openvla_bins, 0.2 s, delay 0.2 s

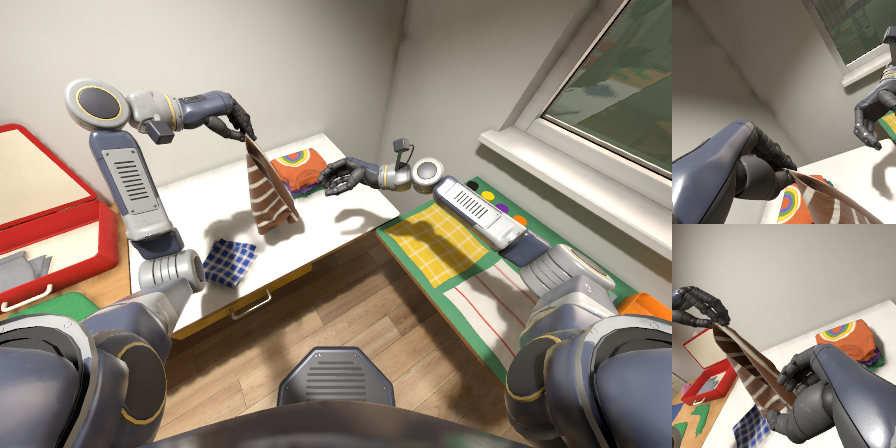R -24 -97 565, -87 49 7, -38 -75 54, 31, tips 15 24 124, 21 70 125, 4 69 125, -12 70 122, -27 73 109. L -199 -200 511, 38 27 89, -60 80 1, 0, tips 15 -42 124, 22 -50 126, 6 -47 126, -12 -47 122, -27 -49 110. Base. Head 0 54. Camera 1430, 0 -58 -82

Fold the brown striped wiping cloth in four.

106 120 127 128 128 128 82 128 128 128 128 128 128 128 128 128 128 128 128 128 128 128 127 128 128 128 128 128 0 128 128 128 128 128 128 128 128 128 128 128 128 128 128 128 128 128 128 128 128
